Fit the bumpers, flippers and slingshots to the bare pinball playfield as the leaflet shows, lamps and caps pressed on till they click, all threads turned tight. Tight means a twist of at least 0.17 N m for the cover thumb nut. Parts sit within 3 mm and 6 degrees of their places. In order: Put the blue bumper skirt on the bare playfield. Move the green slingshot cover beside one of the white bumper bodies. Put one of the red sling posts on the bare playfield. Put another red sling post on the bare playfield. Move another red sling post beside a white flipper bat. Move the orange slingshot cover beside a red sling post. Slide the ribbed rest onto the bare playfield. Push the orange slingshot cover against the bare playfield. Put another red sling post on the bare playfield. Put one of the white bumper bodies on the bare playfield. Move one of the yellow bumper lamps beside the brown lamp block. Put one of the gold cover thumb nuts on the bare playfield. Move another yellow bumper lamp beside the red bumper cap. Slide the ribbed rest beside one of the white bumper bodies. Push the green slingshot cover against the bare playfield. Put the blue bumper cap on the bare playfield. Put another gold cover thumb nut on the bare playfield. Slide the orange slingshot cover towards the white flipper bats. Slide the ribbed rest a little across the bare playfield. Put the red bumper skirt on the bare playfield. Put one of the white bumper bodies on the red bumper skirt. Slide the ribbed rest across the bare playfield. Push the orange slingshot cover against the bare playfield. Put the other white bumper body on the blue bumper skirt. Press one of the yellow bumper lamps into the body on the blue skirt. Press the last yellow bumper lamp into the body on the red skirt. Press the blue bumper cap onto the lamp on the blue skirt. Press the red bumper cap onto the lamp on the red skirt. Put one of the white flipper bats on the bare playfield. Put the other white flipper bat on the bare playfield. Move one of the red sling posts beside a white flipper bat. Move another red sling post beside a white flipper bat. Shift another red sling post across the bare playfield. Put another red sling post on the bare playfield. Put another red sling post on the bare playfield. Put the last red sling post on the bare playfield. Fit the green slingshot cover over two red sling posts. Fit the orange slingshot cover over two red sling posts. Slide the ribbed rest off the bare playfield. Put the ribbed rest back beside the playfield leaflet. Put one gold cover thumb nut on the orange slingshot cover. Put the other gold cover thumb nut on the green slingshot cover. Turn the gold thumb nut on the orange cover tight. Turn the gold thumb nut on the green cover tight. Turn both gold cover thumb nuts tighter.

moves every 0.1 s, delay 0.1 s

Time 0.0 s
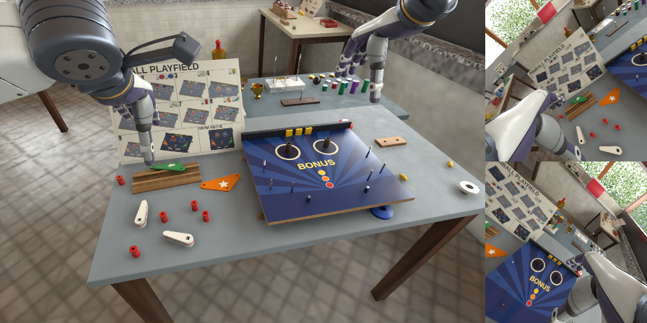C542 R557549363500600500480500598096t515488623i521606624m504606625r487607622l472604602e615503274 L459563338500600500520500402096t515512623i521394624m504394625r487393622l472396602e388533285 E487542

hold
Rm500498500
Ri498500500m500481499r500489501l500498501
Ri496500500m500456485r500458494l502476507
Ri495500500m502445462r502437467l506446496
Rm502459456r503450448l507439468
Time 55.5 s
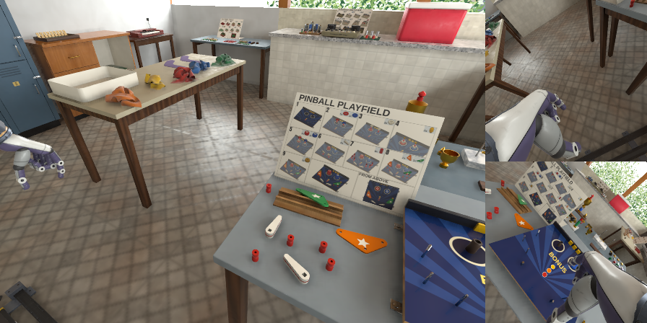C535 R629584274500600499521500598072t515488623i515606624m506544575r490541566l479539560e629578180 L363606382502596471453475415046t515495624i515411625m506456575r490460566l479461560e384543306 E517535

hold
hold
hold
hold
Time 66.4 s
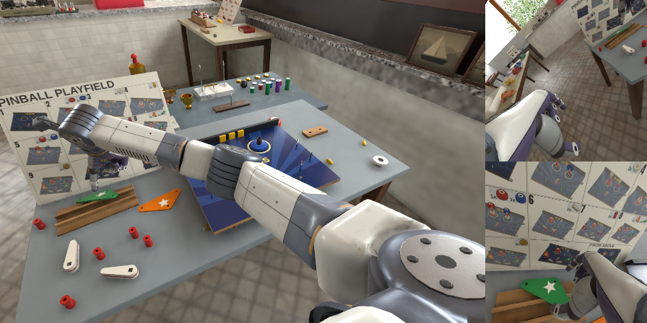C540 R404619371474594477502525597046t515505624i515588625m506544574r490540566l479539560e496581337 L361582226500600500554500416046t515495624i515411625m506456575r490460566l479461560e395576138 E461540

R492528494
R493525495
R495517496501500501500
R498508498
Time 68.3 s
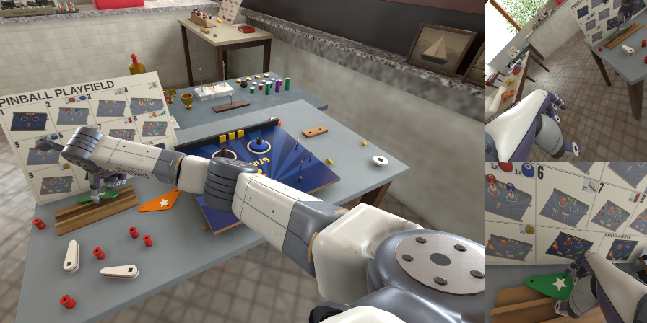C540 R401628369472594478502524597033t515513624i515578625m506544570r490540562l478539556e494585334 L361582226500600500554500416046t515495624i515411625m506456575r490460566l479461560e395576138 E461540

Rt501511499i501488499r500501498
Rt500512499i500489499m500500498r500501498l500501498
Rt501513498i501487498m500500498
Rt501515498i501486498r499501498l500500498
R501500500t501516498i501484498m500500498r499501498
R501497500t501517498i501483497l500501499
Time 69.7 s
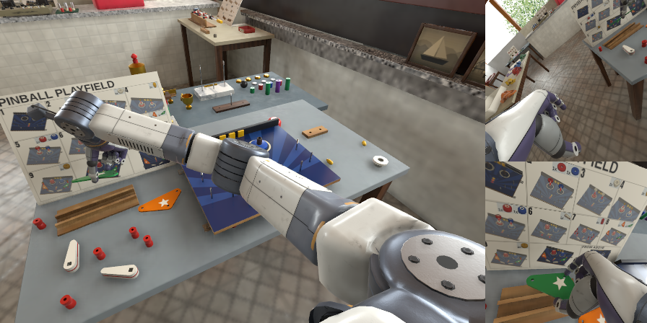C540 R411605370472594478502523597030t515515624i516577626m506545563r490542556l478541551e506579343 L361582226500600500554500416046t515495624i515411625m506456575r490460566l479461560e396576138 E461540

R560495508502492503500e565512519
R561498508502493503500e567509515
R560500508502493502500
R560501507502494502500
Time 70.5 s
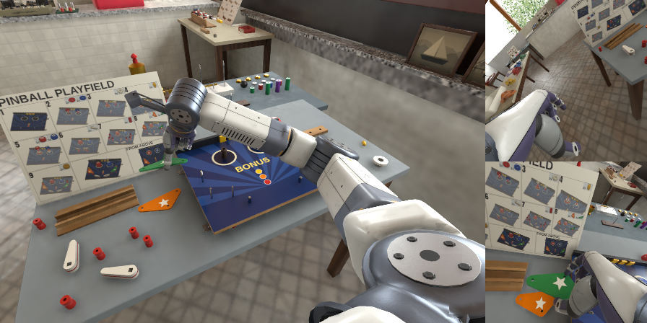C540 R460603376469593479482516597030t515515624i516577626m506545563r490542556l478541551e557584346 L361582226500600500554500416046t515495624i515411625m506456575r490460566l479461560e395576138 E461540

R560500508502494502500
R560500508502494502500e567477480
R560500508502494502500e566469476
R560500508502495502500
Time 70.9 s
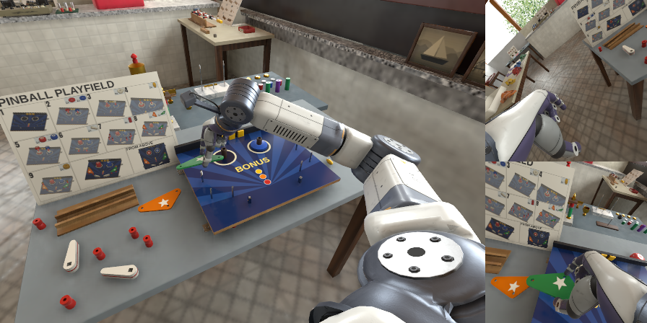C540 R481603378468593479475513596030t515515624i516577626m506545563r490542556l478541551e583576339 L361582226500600500554500416046t515495624i515411625m506456575r490460566l479461560e395576138 E461540

R560500508501495503500
R560500507501494503500
R559500507502494503500
R559500508502494502500
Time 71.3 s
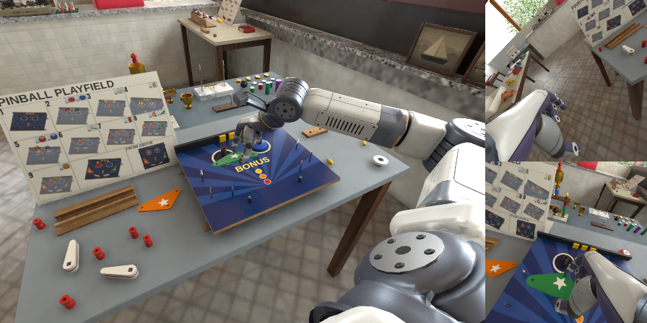C540 R504602380466592479467510594030t515515624i516577626m506545563r490542556l478541551e603555325 L361582226500600500554500416046t515495624i515411625m506456575r490460566l479461560e395576138 E461540

R560500509502495502500
R560499509502495503500
R560499508502495503500
R560499508502495503500
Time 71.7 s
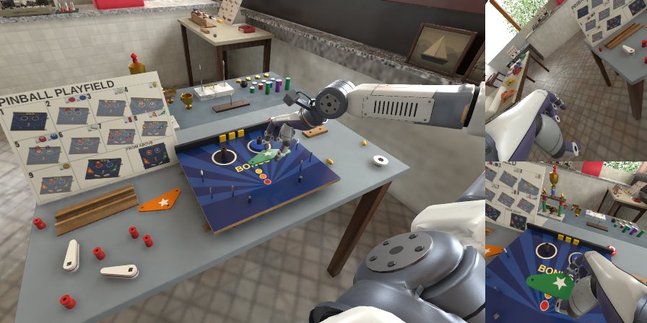C540 R531602384465591479459505591030t515515624i516577626m506545563r490542556l478541551e611536312 L361582226500600500554500416046t515495624i515411625m506456575r490460566l479461560e395576138 E461540

R560500508502494502500
R559501508502494502500
R559501508502494502500
R559500507502494502500
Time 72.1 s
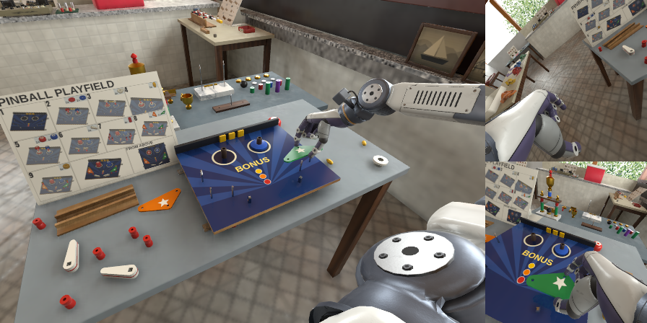C540 R554602387463591479453501588030t515515624i516577626m506545563r490542556l478541551e615537303 L361582226500600500554500416046t515495624i515411625m506456575r490460566l479461560e395576138 E461540

R559500507502494502500
R559500508502493502500
R560501508503493503500e503519501
R558504508503493503500e501523506
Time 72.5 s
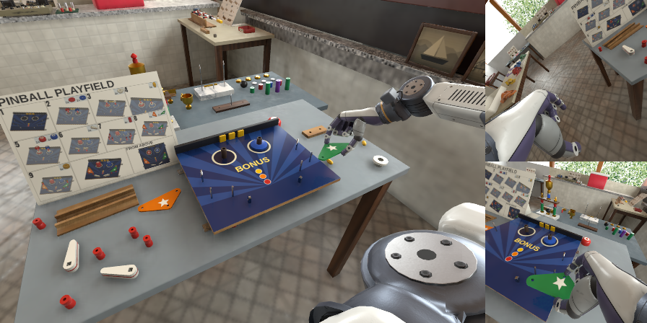C540 R575602389462590479447497584030t515515624i516577626m506545563r490542556l478541551e617542302 L361582226500600500554500416046t515495624i515411625m506456575r490460566l479461560e395576138 E461540

R555515507502494502500e498527512
R547527506501496501500e495526517
R532542504e493525517 Le500501500
R517547503501499500500e493522515 Le500501500
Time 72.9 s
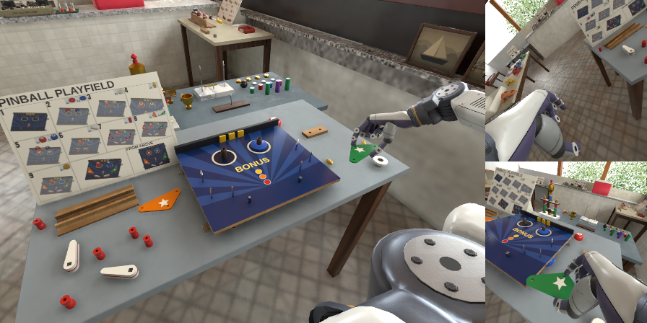C540 R596612391460589479441493580030t515515624i516577626m506545563r490542556l478541551e616553306 L361582226500600500554500416046t515495624i515411625m506456575r490460566l479461560e395576138 E461540

R506542501e493518511
R502528501e495512507
R500515500e498506503
hold
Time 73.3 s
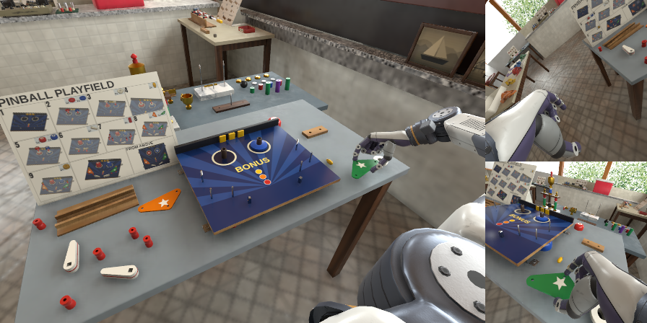C540 R598625392460590480440492580030t515515624i516577626m506545563r490542556l478541551e614559310 L361582226500600500554500416046t515495624i515411625m506456575r490460566l479461560e395576138 E461540

hold
Rt500519497r500501499l501501499
hold
R501500499501501501500
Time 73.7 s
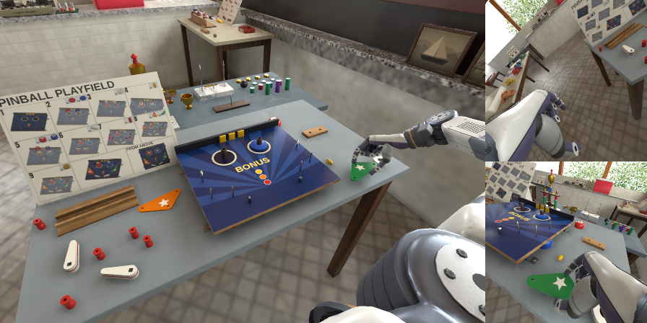C540 R598625392461590480441492580030t515515624i516577626m506545563r490543556l478542551e614558310 L361582226500600500554500416046t515495624i515411625m506456575r490460566l479461560e395576138 E461540

R502501499504503503500e505506490
R502501499505504504500
Re504509491
R500502500 Le499502501
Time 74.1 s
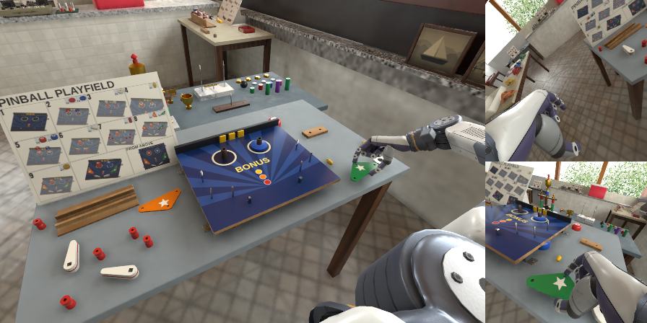C540 R598625392457589485444486582030t515515624i516577626m506545563r490543555l478542550e616561307 L361582226500600500554500416046t515495624i515411625m506456575r490460566l479461560e395576138 E461540

R499504501
R500507500500500500500
R500507500e499506501
R501508500e499509501
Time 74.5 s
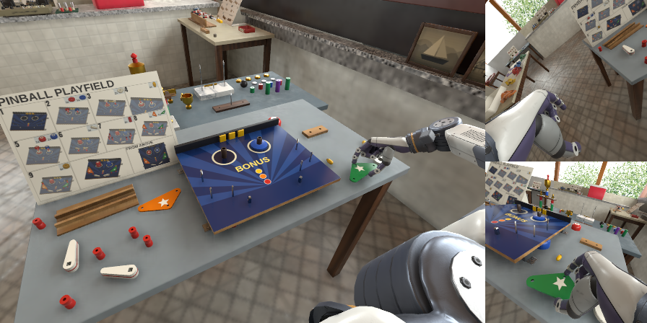C540 R598627392457589485444486582030t515515624i516577626m506545563r490543555l478542550e616563307 L361582226500600500554500416046t515495624i515411625m506456575r490460566l479461560e395576138 E461540

R500507500
R500506500
R499506500e499506501
R500506500
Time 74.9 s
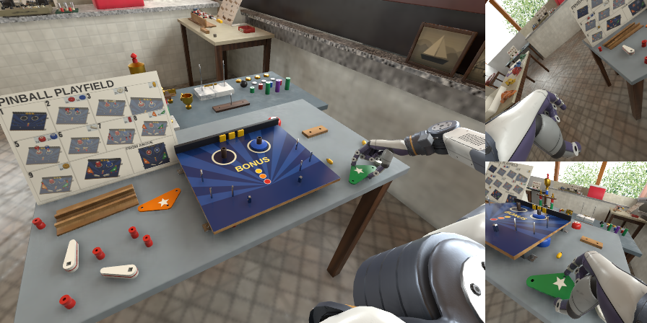C540 R598628392457589486444486582030t515515624i516577626m506545563r490543555l478542550e615565307 L361582226500600500554500416046t515495624i515411625m506456575r490460566l479461560e395576139 E461540

hold
hold
hold
hold
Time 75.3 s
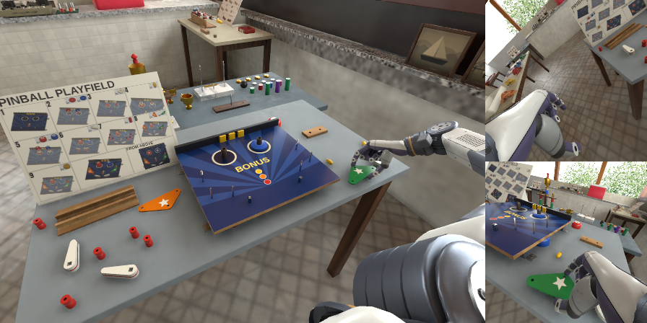C540 R598629392457589485444487582030t516515624i516577626m506545563r490543555l478542550e615566308 L361582226500600500554500416046t515495624i515411625m506456575r490460566l479461560e395576139 E461540

R499505499498500499500
R498504500496500497500
R498504500494500496500
R499504500494500496500
R499504500
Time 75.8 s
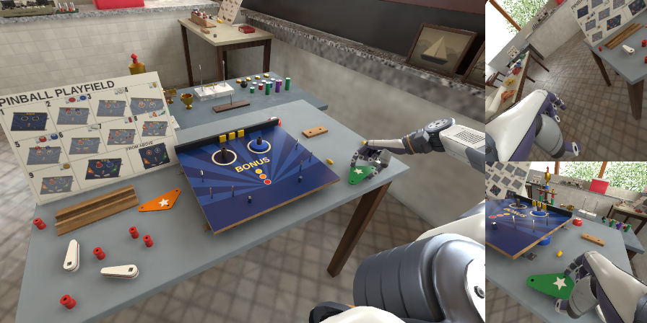C540 R598629392461590480443494582030t515515624i516577626m506545563r490543555l478542550e614564310 L361582226500600500554500416046t515495624i515411625m506456575r490460566l479461560e395576138 E461540

hold
hold
Rt501515498i501484497
Rt500505500i500494500
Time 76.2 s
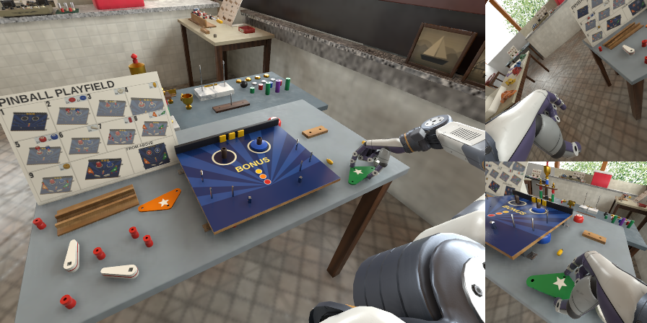C540 R598629392462590478443496582030t515515624i516577626m506545563r490543555l478542550e614563310 L361582226500600500554500416046t515495624i515411625m506456575r490460566l479461560e395576138 E461540

Rt500499500i500501500
Rt500496500i501503500
Rt500495500i501504500
Ri500503500
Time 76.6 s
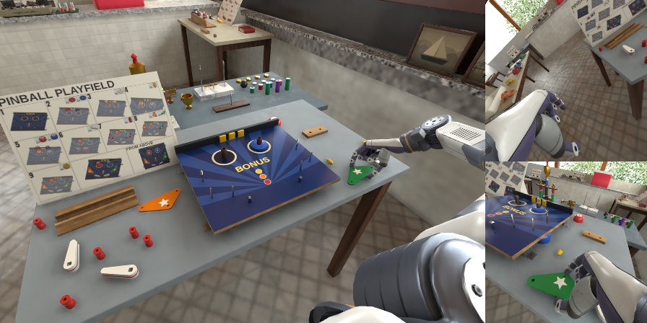C540 R598629392462590478443496582033t515514624i516580626m506545563r490543555l478542550e614563310 L361582226500600500554500416046t515495624i515411625m506456575r490460566l479461560e395576138 E461540

hold
Rt499495500
Rt499495500
R501502499t499494500
hold
R501501499t498494500
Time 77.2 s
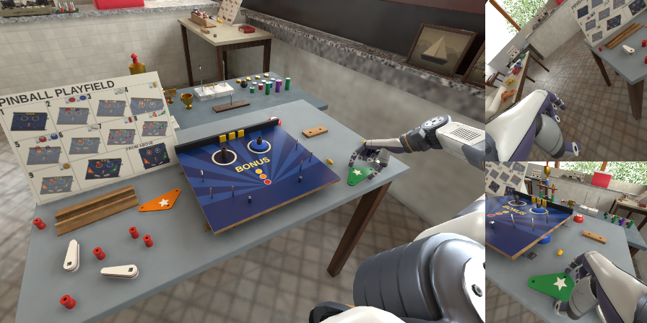C540 R598629392462590478443496582037t516511624i516582626m506545563r490543555l478542550e614563310 L361582226500600500554500416046t515495624i515411625m506456575r490460566l479461560e395576138 E461540

R501500499
R500498499
R500496500
R500496500t500501500m500500502r500499501l500499501
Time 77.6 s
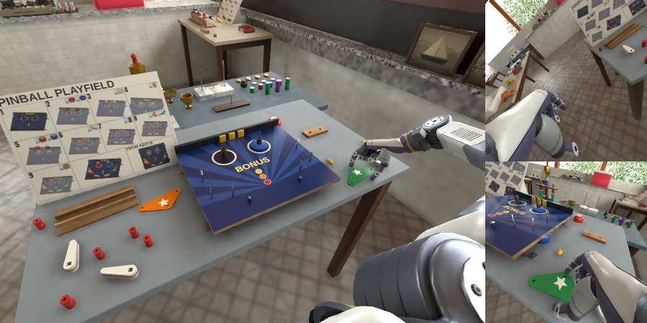C540 R598628392462590478443496582041t514507624i516582626m506545563r490543555l478542550e614563309 L361582226500600500554500416046t515495624i515411625m506456575r490460566l479461560e395576138 E461540

Rt501504501m500499506r500499502l501497503
Rm500500506r500498506l500499504
Rm500500506r500499504l501498504
Rm500500505r500499507l500499505
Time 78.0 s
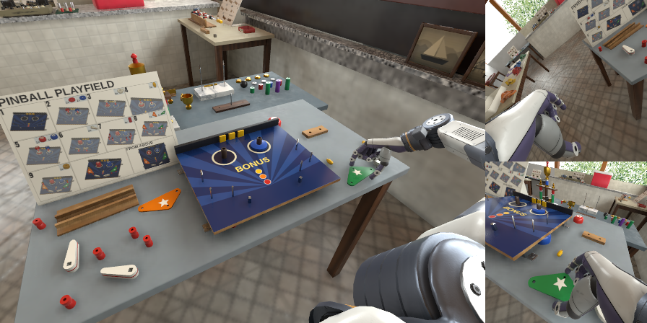C540 R598628392462590478443496582037t515510625i516582626m506544570r490541560l478540554e614563309 L361582226500600500554500416046t515495624i515411625m506456575r490460566l479461560e395576138 E461540

Ri499501500m500499504
R499499501r500499504l500500504
R497497501m500500501
R495495501499499499500m500500501r500500501
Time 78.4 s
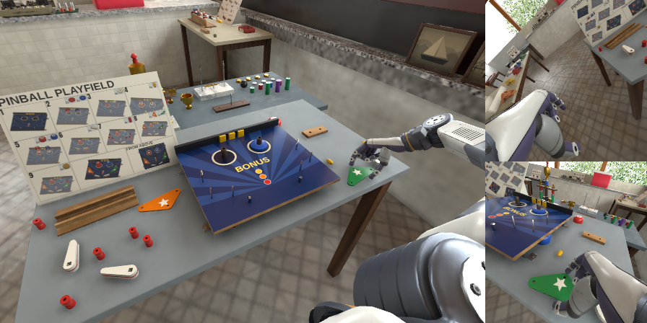C540 R597628392462590478443496582037t515511625i515583626m506543574r490540566l478539560e614563309 L361582226500600500554500416046t515495624i515411625m506456575r490460566l479461560e395576138 E461540

R494493501499498499500
R491492502500497499500
R489490503500497499500e499494504
R486488503500496499500e498490505
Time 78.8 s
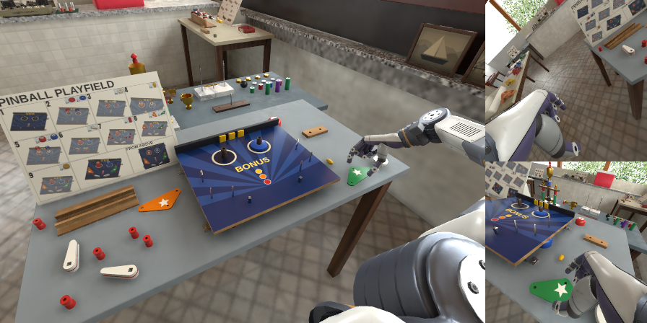C540 R594625393464590476441497580037t515511625i515583626m506543574r490540566l478539560e614562310 L361582226500600500554500416046t515495624i515411625m506456575r490460566l479461560e395576138 E461540

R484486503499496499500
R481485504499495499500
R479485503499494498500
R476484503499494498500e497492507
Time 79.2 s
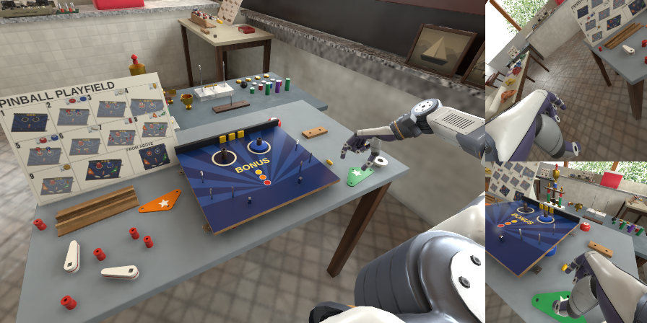C540 R586619394468591472435500576037t515511625i515583626m506543574r490540566l478539560e613560312 L361583226500600500554500416046t515495624i515411625m506456575r490460566l479461560e396577138 E461540

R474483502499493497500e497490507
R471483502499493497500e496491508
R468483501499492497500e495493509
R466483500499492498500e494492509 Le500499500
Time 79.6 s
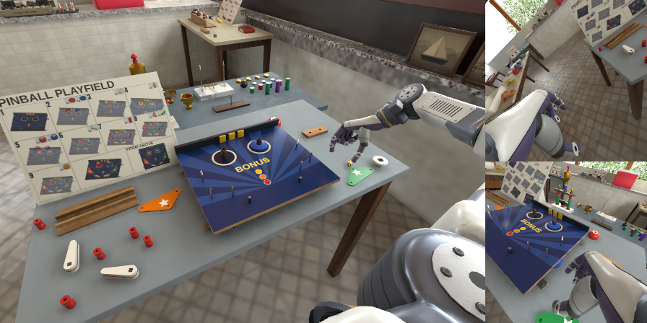C540 R577613395474591469429503570037t515511625i515583626m506543574r490540566l478539560e611556315 L361582226500600500554500416046t515495624i515411625m506456575r490460566l479461560e395576138 E461540

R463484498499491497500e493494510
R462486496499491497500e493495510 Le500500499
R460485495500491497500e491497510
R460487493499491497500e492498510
